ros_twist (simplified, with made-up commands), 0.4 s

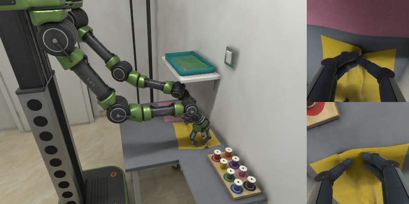R 666 -249 21, 0 0 -100, -98 20 0, 21, tips 0 -20 146, 12 17 147, -12 18 148. L 674 -48 32, 0 0 -100, 100 0 0, 0, tips 0 5 143, 12 -7 145, -12 -7 145. Base. Camera 263 -1042 777, 17 85 -50, 98 -21 -3

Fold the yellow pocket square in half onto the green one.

right_twist: {linear: {x: 0.026, y: -0.002, z: 0.010}, angular: {x: 0.00, y: 0.00, z: 0.00}}
right_gripper: {position: 0.027}
right_thumb: {thumb_x: 0.000, thumb_y: -0.008, thumb_z: -0.003}
right_index: {index_x: 0.000, index_y: 0.014, index_z: 0.000}
right_middle: {middle_x: 0.000, middle_y: 0.008, middle_z: -0.003}
left_twist: {linear: {x: -0.001, y: 0.000, z: 0.001}, angular: {x: 0.00, y: 0.00, z: 0.00}}
left_gripper: {position: 0.000}
left_thumb: {thumb_x: 0.000, thumb_y: 0.000, thumb_z: 0.000}
left_index: {index_x: 0.000, index_y: 0.000, index_z: 0.000}
left_middle: {middle_x: 0.000, middle_y: 0.000, middle_z: 0.000}
cmd_vel: {linear: {x: 0.000, y: 0.000}, angular: {z: 0.000}}
